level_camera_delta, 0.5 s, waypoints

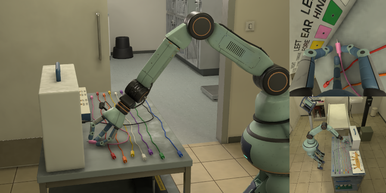R -201 604 1347, -65 72 -24, 68 69 24, 26, tips 0 -23 147, 18 8 145, -19 8 145. Base. Camera 621, 0 30 95, 100 1 0

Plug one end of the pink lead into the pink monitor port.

R499504500500501500479t500500500i486496498m514496498 B500500500
